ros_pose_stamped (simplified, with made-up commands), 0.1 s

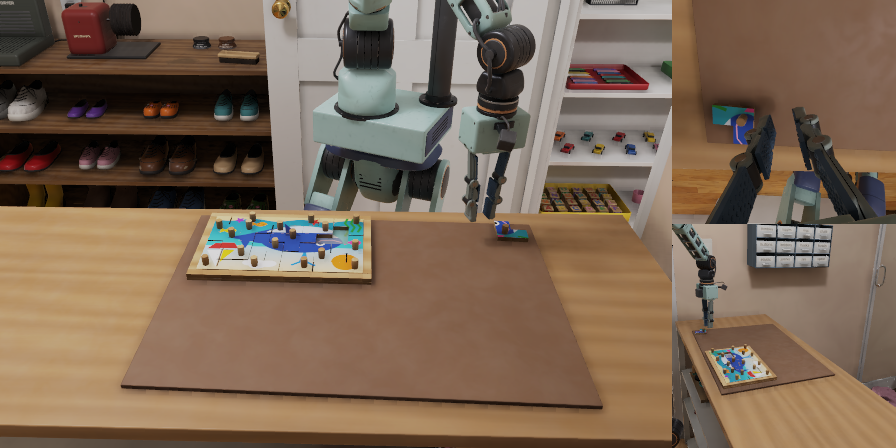R 294 339 80, 0 -1 -100, 66 -75 1, 24. Base. Camera 1217 507 618, -76 -37 -54, -44 90 0
pose: {position: {x: 0.2937, y: 0.3385, z: 0.0797}, orientation: {x: 0.936, y: 0.353, z: 0.000, w: 0.004}}
gripper: {position: 0.0236}
base: {forward: 0.0000, left: 0.0000, turn_left: 0.000}

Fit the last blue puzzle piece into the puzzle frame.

pose: {position: {x: 0.2678, y: 0.3701, z: 0.0717}, orientation: {x: 0.942, y: 0.337, z: 0.002, w: 0.000}}
